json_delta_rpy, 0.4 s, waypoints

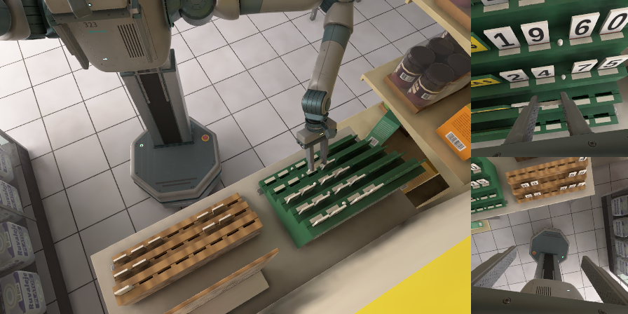R 358 54 643, 0 0 -100, 0 -100 0, 128. L 473 603 167, 41 15 -90, 35 -94 0, 43. Base. Camera 867 236 1150, -42 7 -90, 14 99 1

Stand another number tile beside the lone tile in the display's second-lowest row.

{"right": {"position": {"x": 1.0, "y": 0.0, "z": -0.3}}, "left": {"position": {"x": 7.7, "y": 8.9, "z": -27.6}, "rotation": {"roll": 0.3, "pitch": 0.0, "yaw": 0.1}, "grip": 0.26}, "base": {"forward": 0.0, "left": -0.1, "turn_left": 0.0}}
